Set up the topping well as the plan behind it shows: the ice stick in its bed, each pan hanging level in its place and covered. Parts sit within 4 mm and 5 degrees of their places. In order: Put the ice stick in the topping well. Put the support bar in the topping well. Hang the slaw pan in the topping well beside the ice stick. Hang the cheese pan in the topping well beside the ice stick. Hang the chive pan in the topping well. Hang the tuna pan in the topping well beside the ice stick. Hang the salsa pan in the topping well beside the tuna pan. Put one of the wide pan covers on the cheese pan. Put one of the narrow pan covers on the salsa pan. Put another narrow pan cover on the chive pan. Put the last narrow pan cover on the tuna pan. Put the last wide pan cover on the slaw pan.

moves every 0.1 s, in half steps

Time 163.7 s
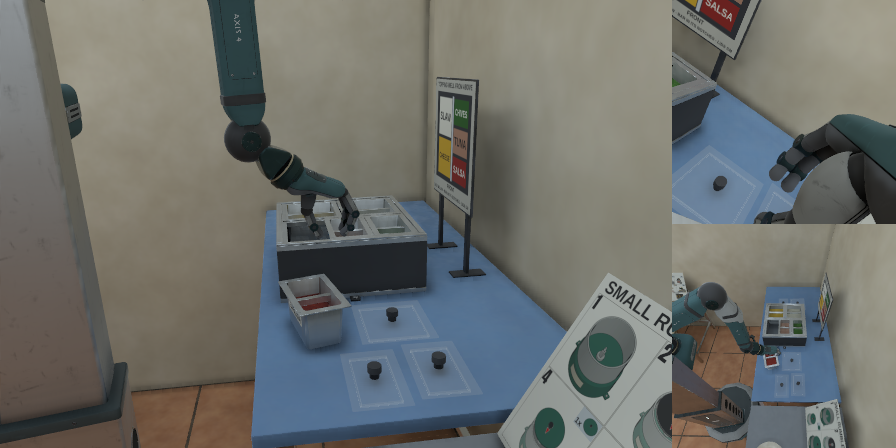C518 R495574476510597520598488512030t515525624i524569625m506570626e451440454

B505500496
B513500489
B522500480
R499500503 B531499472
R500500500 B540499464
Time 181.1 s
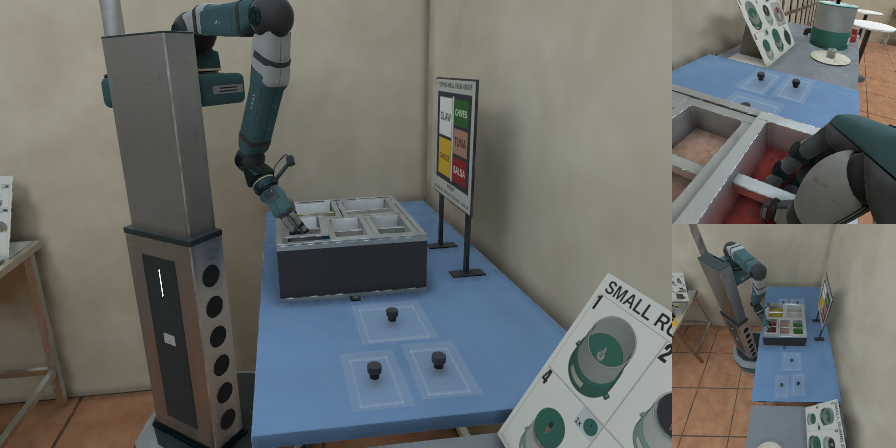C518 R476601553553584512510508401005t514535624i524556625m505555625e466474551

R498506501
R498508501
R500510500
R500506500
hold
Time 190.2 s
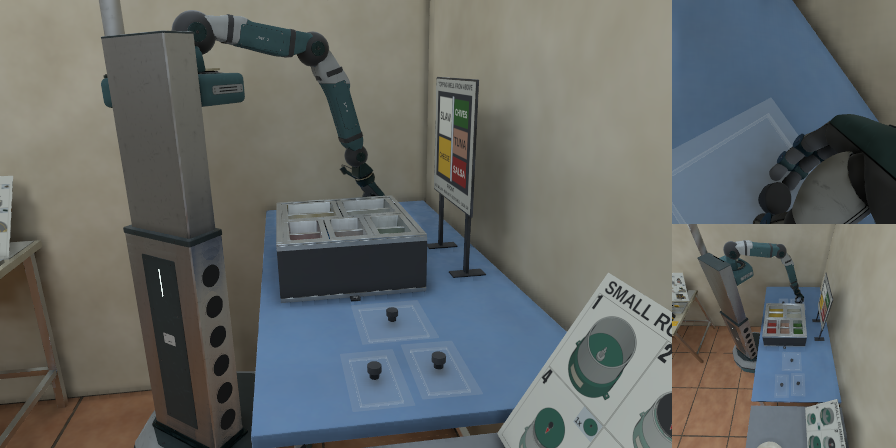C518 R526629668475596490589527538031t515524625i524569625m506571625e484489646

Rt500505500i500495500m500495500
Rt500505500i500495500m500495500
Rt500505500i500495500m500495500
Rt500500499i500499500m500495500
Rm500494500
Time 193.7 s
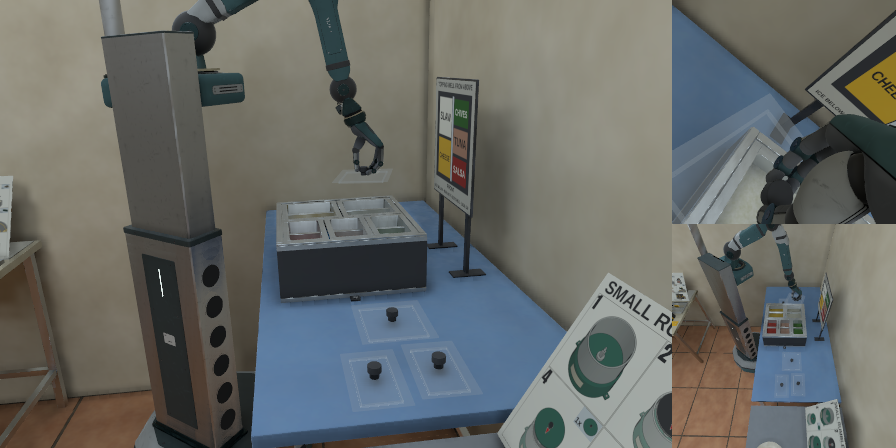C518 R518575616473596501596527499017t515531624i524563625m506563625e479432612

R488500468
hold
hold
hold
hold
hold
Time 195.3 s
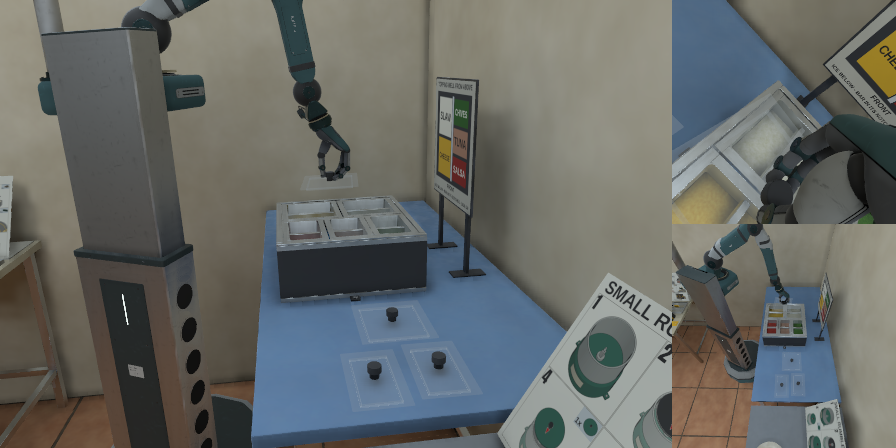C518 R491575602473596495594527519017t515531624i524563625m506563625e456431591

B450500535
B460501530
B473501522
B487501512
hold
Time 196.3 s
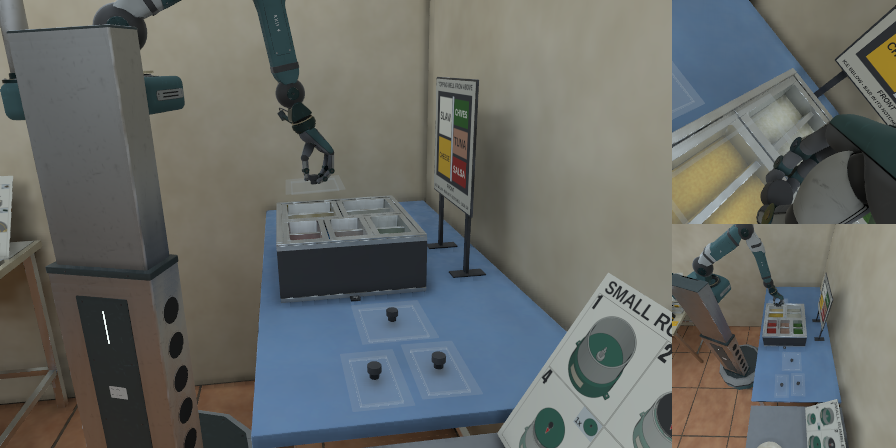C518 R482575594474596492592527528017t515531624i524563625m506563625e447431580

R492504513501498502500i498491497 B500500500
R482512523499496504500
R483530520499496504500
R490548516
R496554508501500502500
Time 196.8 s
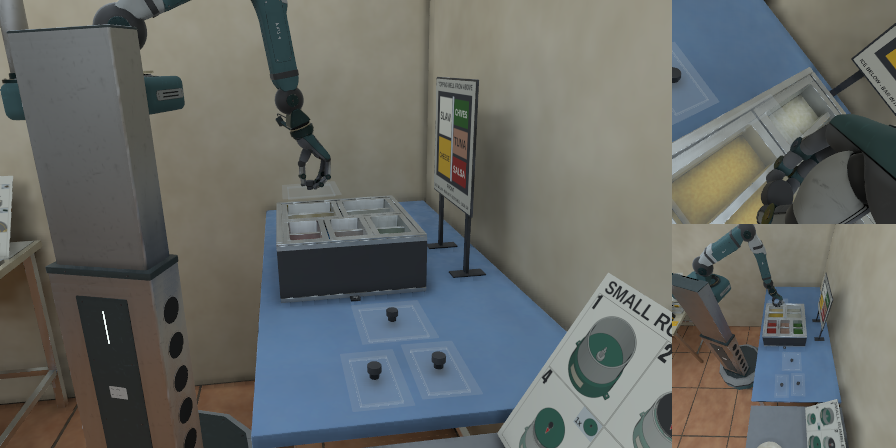C518 R479581598472595491591530530017t515531624i524563625m506563625e449437584

R499550503
R498542501
R498534501
R500520500
hold
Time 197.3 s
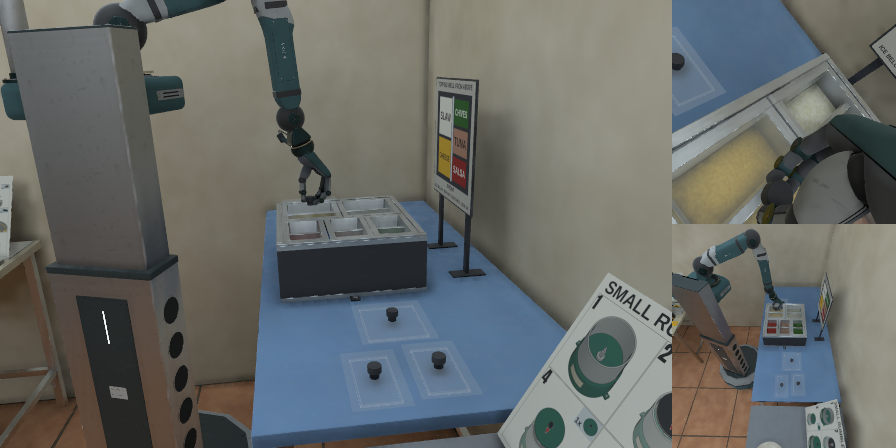C518 R479591599471595491591530529017t515531624i524563625m506563625e453446585

hold
hold
hold
R500506500
R501510502500498500500
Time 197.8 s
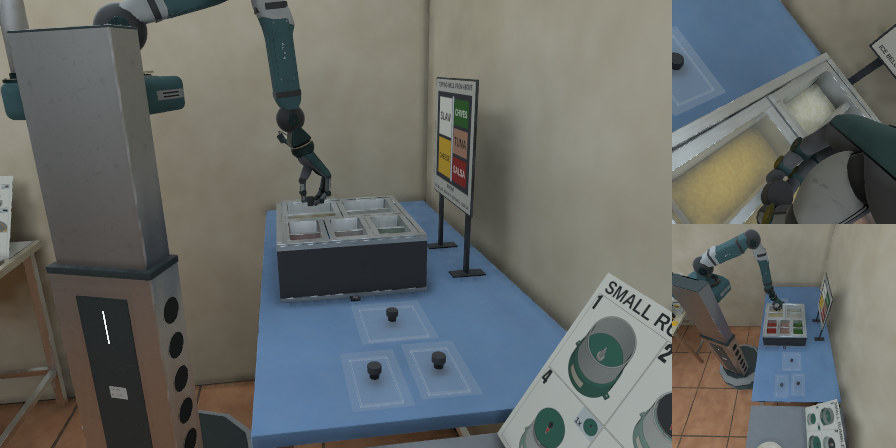C518 R479592598471595492591530529017t515531624i524563625m506563625e453446585

R500512500
R500512500
hold
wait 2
R500500500t501508498i499496499m500497499
Rt500499500i500499500m500499500
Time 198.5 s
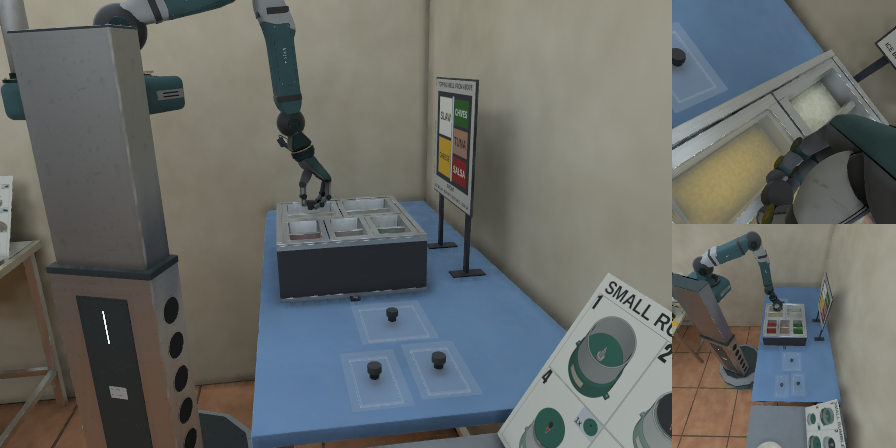C518 R479594599471595491590530530018t515530624i524563625m506563625e454449586

Rt500498500i500502500m500502500
Rt500496500i500505500m500504500
Rt500490500i500512500m500511500
Rt500490500i500514500m500513500
Rt500493500i500514500m501510500
R500504500i500511500m501508500
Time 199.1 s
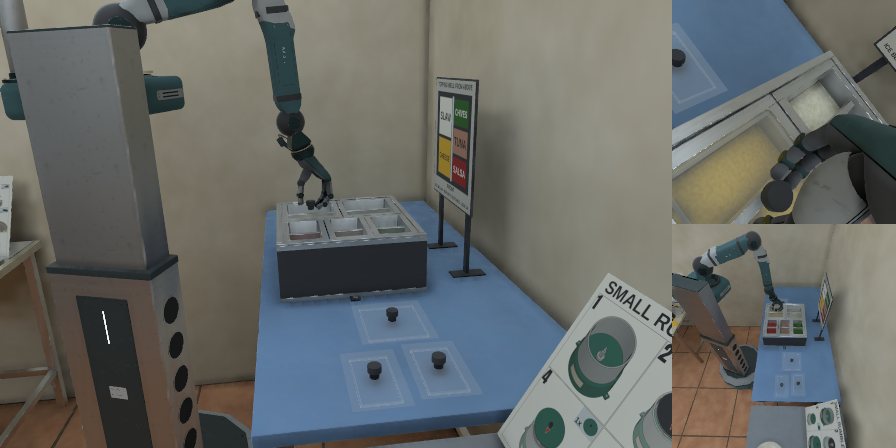C518 R479594599472595491591530530038t515520625i523572624m506574625e454448586

Ri500509501
Rm501505501
R500494500i501508502
R500474500499500503500
R500448500t500498500i501506501m500501501
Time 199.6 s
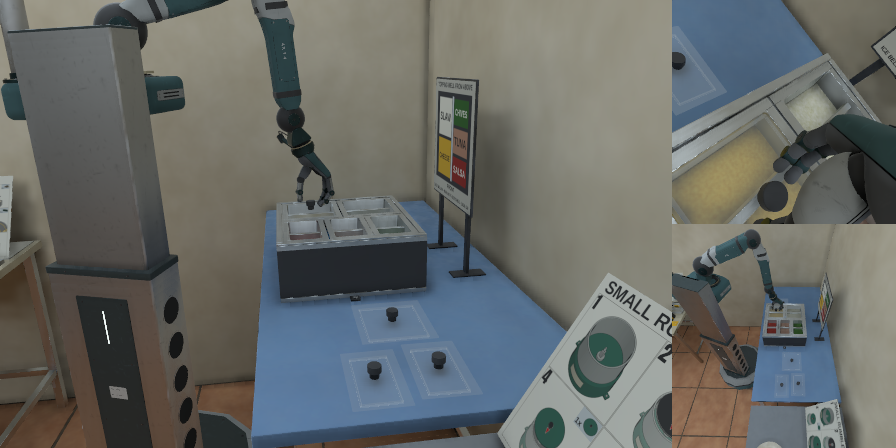C518 R479590599471595491590531530046t515519624i524581626m507579625e453446585

R500428500i500498500m500498500
R497428499i500495500m499497500
R500440500
R503460501
R500482500i500499499
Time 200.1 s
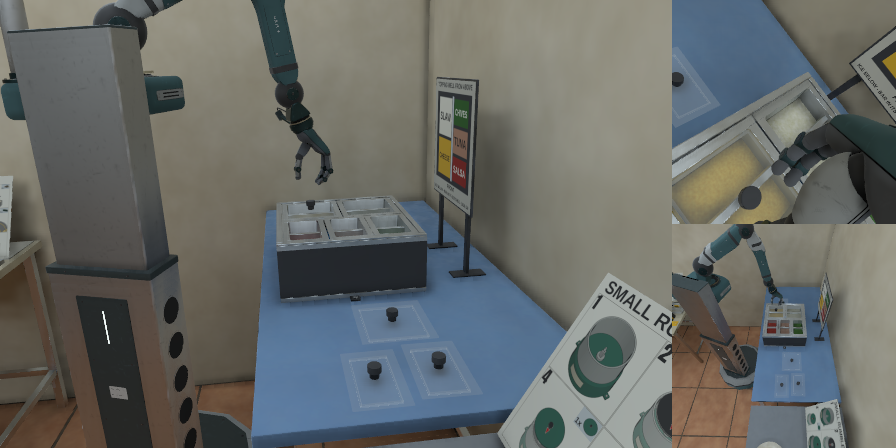C518 R479575599471595491590530530045t515517624i524577626m506577625e446432583

R500496500
hold
R500500500
R504500511500498500500
R512500532500494500500
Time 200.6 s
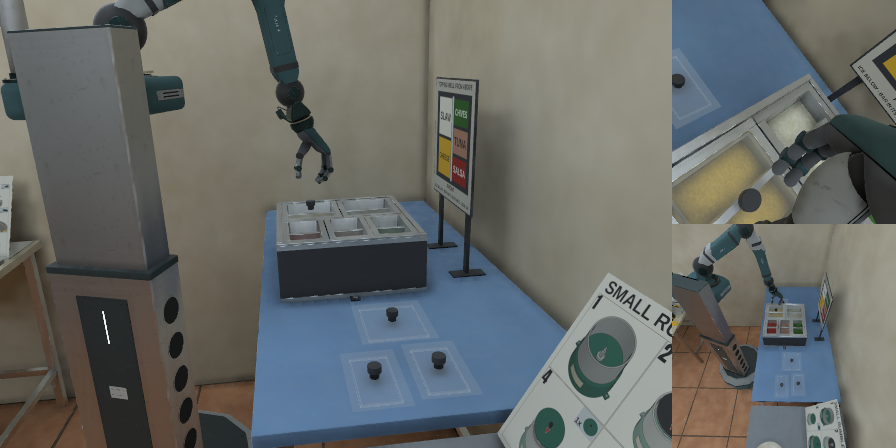C518 R479575600471595491590531531045t515517624i524577625m506577625e446431583

R520500556499488498500
R526500580501484497500
R528500598501482497500
R524500608499480498500
R520498613501478497500
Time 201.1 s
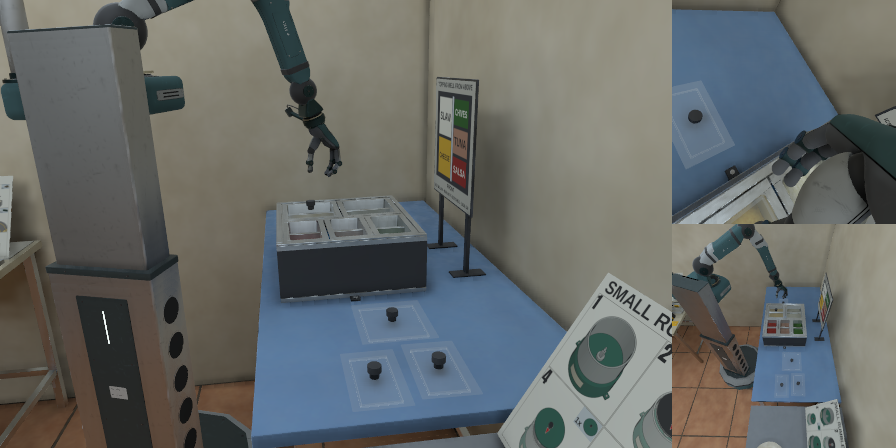C518 R487575623474596486584530545045t515517624i524577625m506577625e444436594

R514498615501480497500
R510500615501480497500
R503502615501480497500
R496512613501482497500
R493530607502484499500
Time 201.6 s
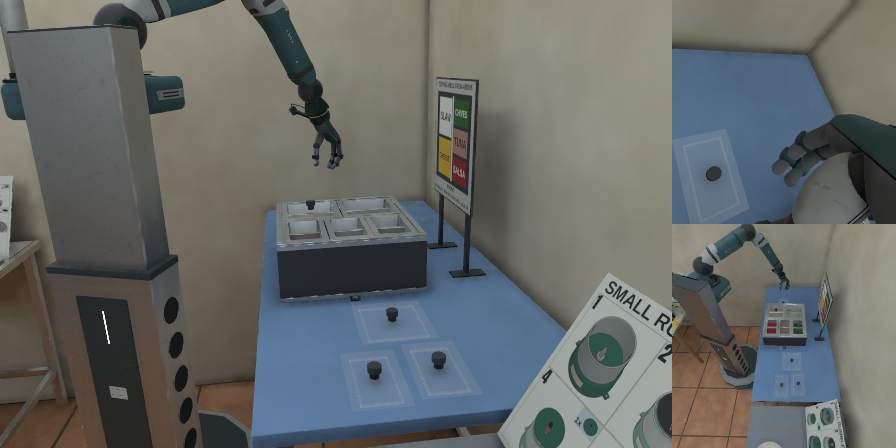C518 R489577653478596482575528560045t515517624i524577625m506577625e441445608

R492558585502488499500
R494586552501492497500
R495604525501496497500
R497608509
R498604501
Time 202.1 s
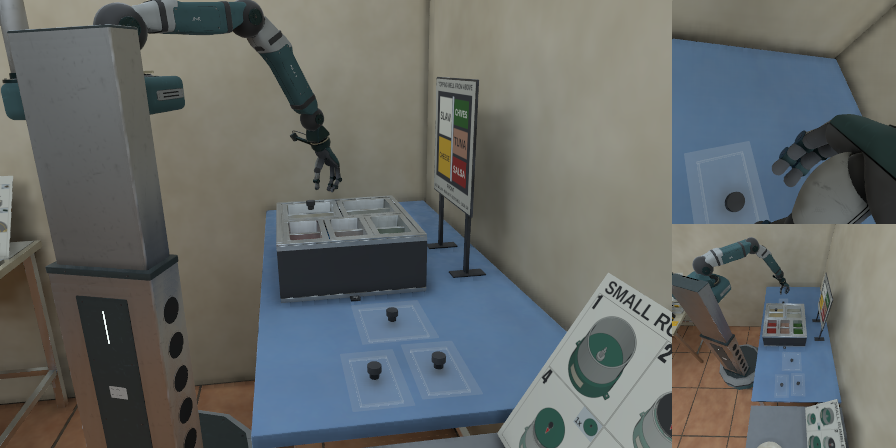C518 R488601663479596481571528564045t515517624i524577625m506577625e441469616

R499596498
R501584497
R501566497
R499542498
R499518498
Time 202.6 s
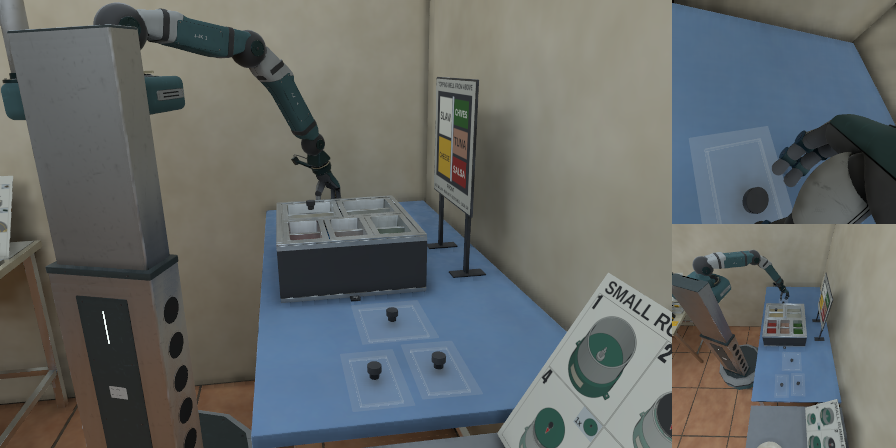C518 R488618663479596481571528564045t515517624i524577625m506577625e441488616

R499504498
hold
hold
R500514500500500500500
R500528500
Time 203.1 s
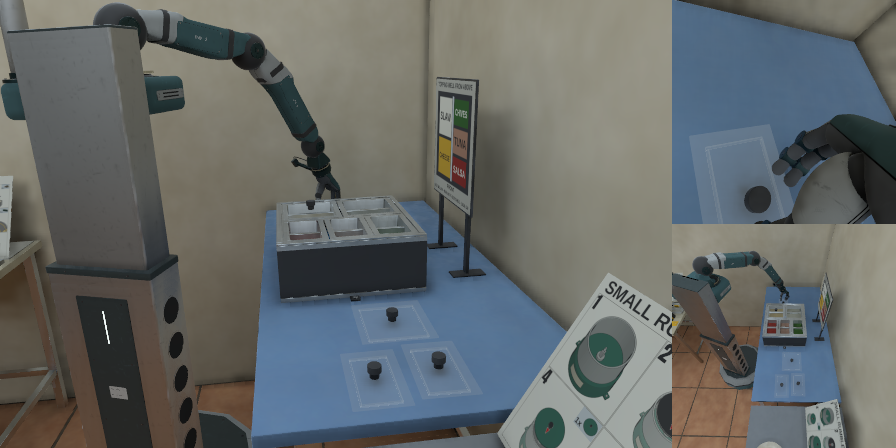C518 R488620663479596482572528564045t515517624i524577625m506577625e441490616

R500536500
R500538500
R499538498
R499532498
R500518500
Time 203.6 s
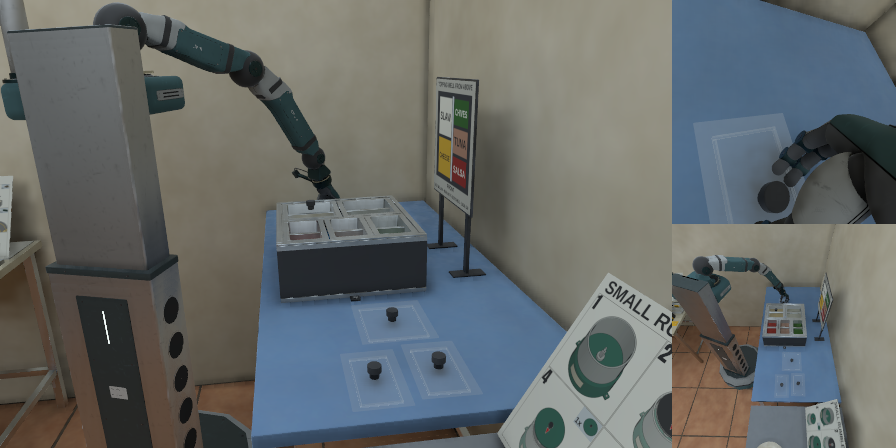C518 R488629663479596482572528564044t515517624i524576625m506576625e439501614

R500506500
hold
Rt500505500i500496501m500495500
hold
Rt500505500i500496500m500495500
Rt500505500i500494500m500495500
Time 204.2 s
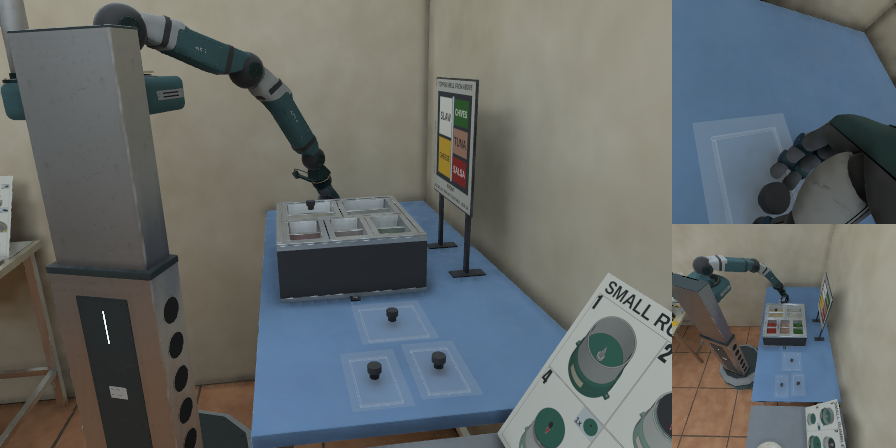C518 R488629663480596482572527564036t515521625i524572626m506572625e439502614

Rt500504500i500494500m500495500
Rt500505500m500495500
Rt500505500i500495500m500495500
Rt500505500i500494500m500495500
Rt500505500i500494500m500495500
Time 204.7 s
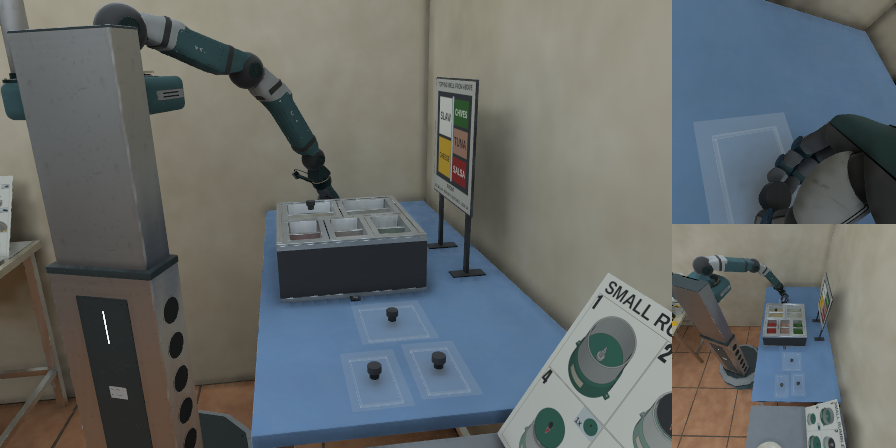C518 R488629663479596482572528564022t515527625i524565626m506564625e439502614

Rt500500499i500499500m500495500
Rt501506498i499497499m500498499
Rt501513497i499495498m500496498
Rt501516496i499493498m500496497
Rt501512497i499495498m500496498
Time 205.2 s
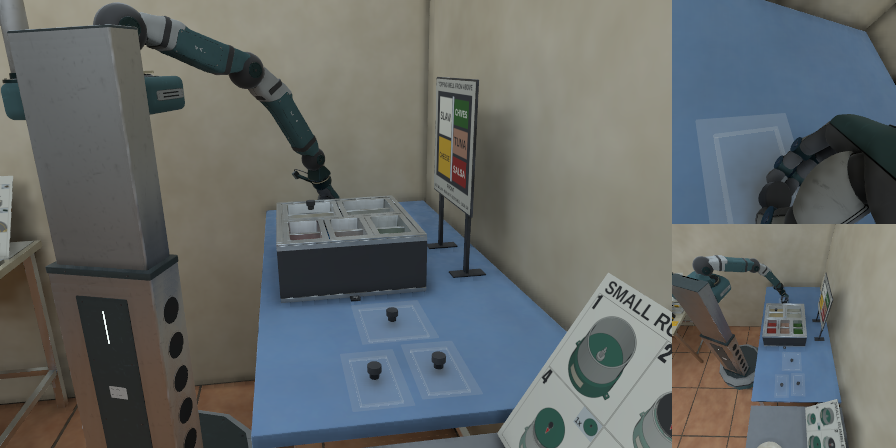C518 R488629663479596482572528564019t515529624i524563626m506563625e439502614

Ri499493498m500495498
hold
hold
R500480500
R500460500
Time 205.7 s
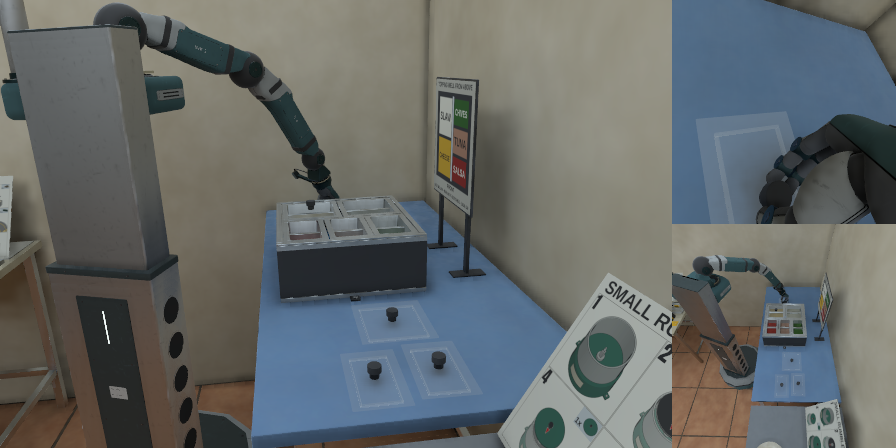C518 R488628663479596482572528564018t515530624i524563625m506563625e439500614

R500448500t501511497
R499444498t501512497m500494498
R500432500t501514496i499492497m500493497
R500420500t501515496
R500406500
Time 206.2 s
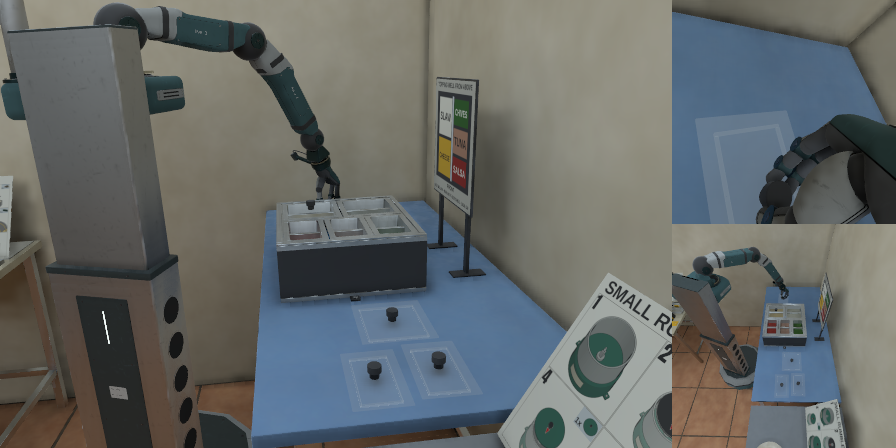C518 R488611663480596482572527564018t515530624i524562625m506562625e442481616

R500394500i498492498
R501388502
R502388499
R515394487498502501500
R533408471498508501500
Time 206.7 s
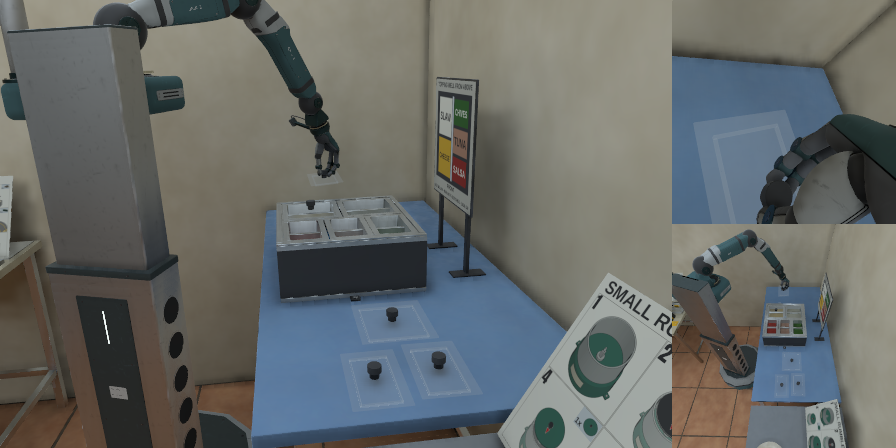C518 R489583662480596482572527564017t515530624i524563625m506562625e440455614

R555440449499514503500
R570474429499518503500
R577494418500520500500
R577498414500522500500
R572500410500522500500
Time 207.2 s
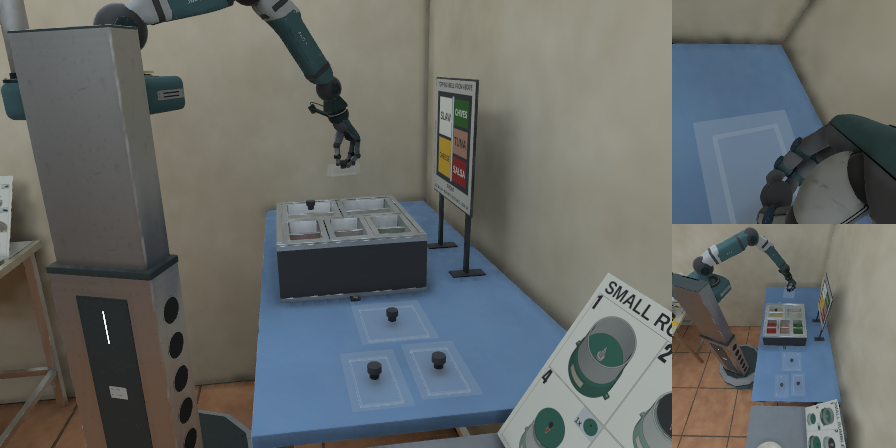C518 R506575644477596486582527551017t515530624i524563625m506562625e447450602

R567500407500520500500
R564500406500520500500
R562500404500520500500
R556498406500518500500
R547498411499516498500
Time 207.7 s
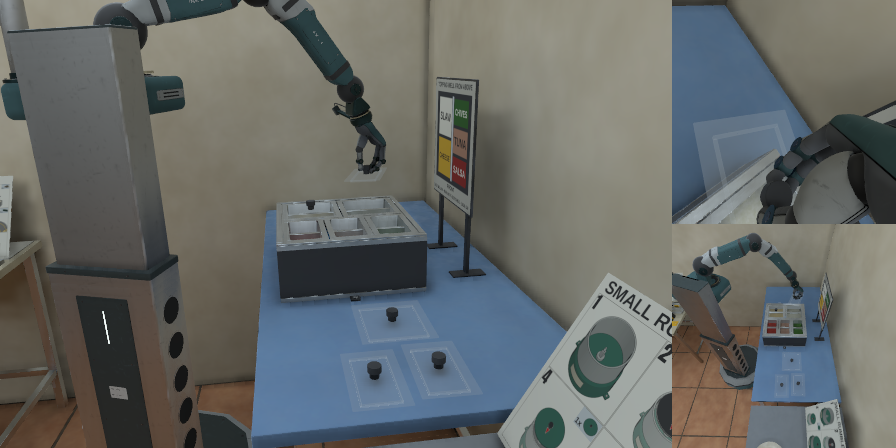C518 R522575620474596490590528535017t515530624i524563625m506562625e454452589

R535500428499514498500
R525500448500510500500
R514498470
hold
hold
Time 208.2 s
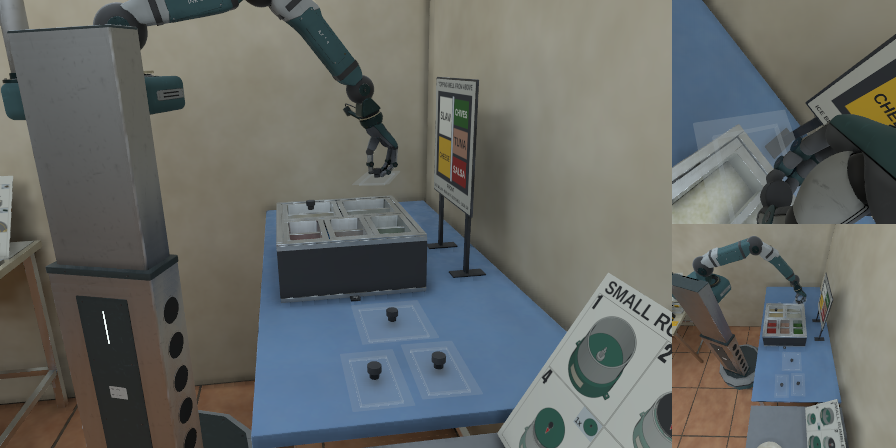C518 R528575608474596492592528528017t515530624i524563625m506562625e457453583

Rt503515496
hold
hold
B498500501
B492500505
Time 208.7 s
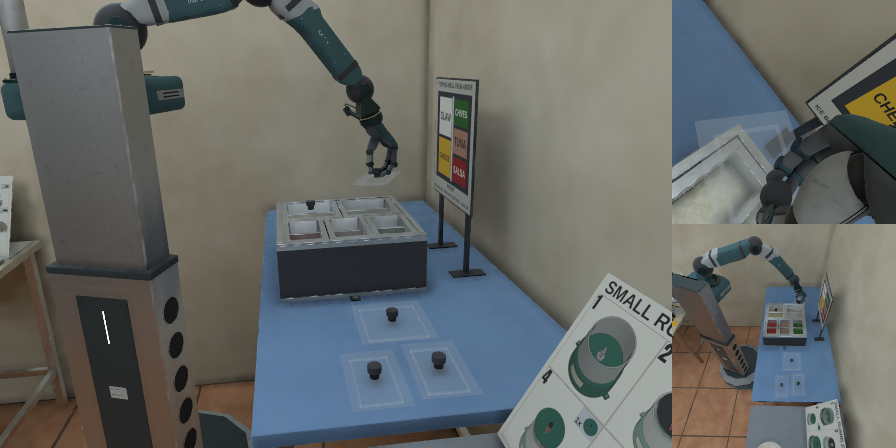C518 R528575608474596492592528528017t515530624i524563625m506562625e457453583

B483500511
B474500518
B465499524
R497498499 B457499529
B450498533
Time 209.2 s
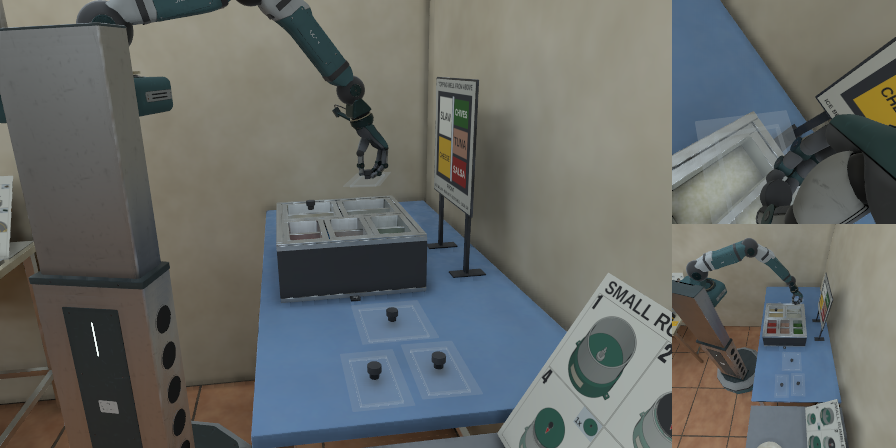C518 R519575604474596490590528535017t515530624i524563625m506562625e450453574

B444498537
B438498540
B434498542
R500500500 B432497546
B430497547
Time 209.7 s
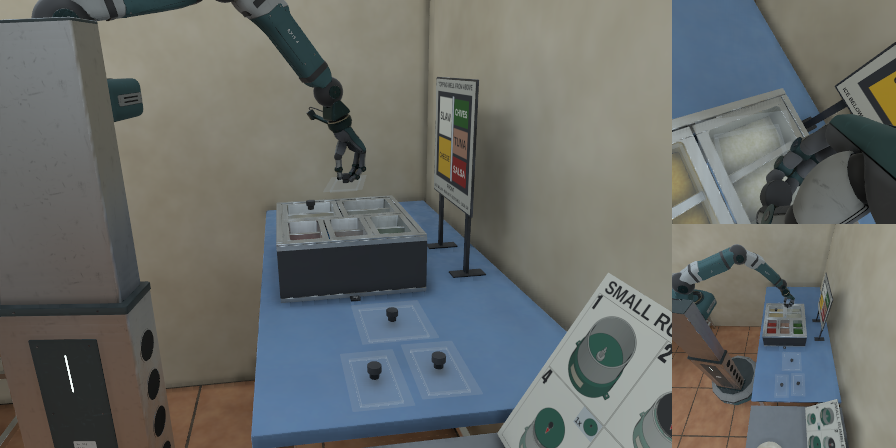C518 R503575593476596486583528548017t515530624i524563625m506562625e439453552

B428497547
B428497546
B430497546
B434497543
B439497540
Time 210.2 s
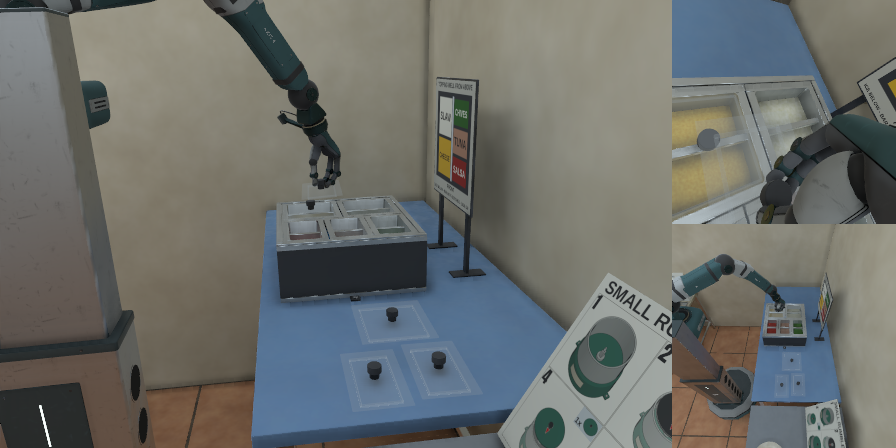C518 R486575577479596482574528562017t515530624i524563625m506562625e431453527

B443498536
B449498532
B456498528
R501500502 B464499523
B473499516
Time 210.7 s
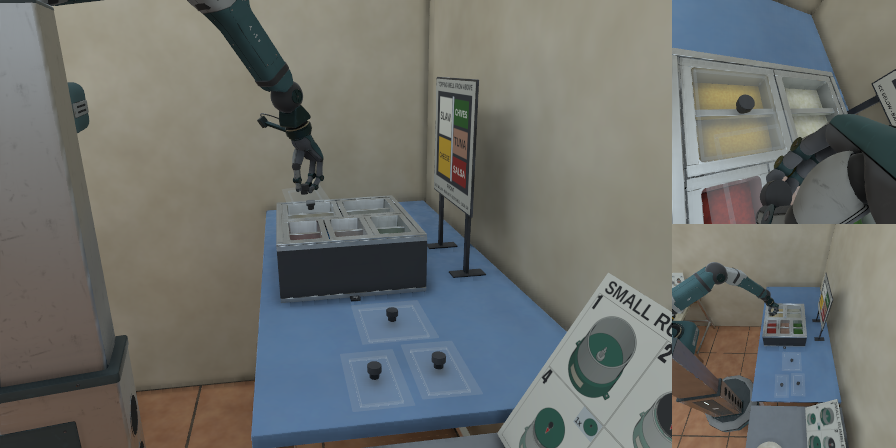C518 R477574565481596480566527570017t515530624i524563625m506562625e428453508

R503500501 B481499512
B490499506
hold
hold
hold
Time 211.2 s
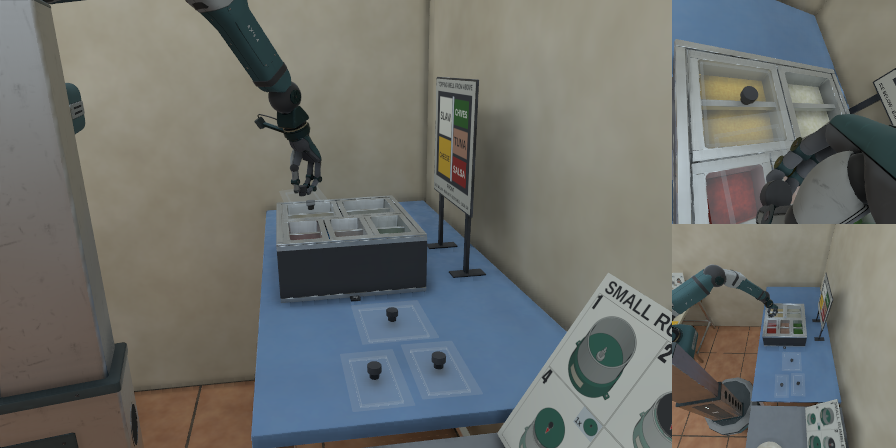C518 R476575562481596480565528571017t515530624i524563625m506562625e428453504

hold
hold
R503500482499506503500 B500500500
R505506469497510505500t501515496i499492498
R507524462496512506500
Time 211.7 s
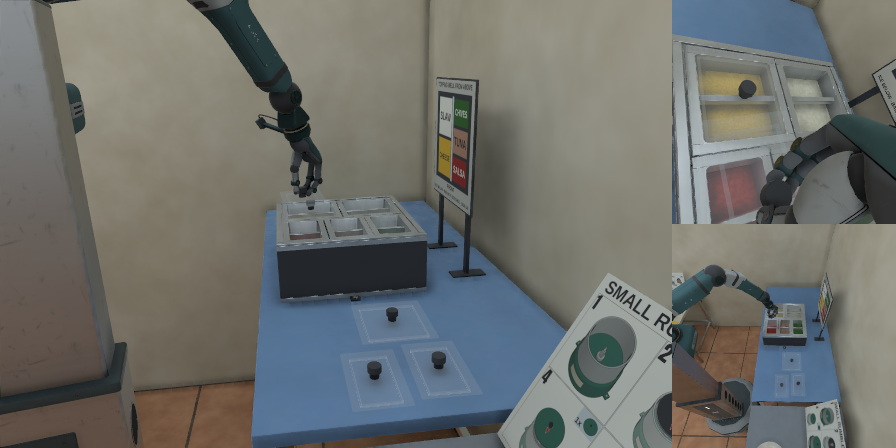C518 R477575559479596479567529568017t515530624i524563625m506562625e429453503

R505542463496512506500
R503552476
R500552494
R500546500500500500500
R500538500
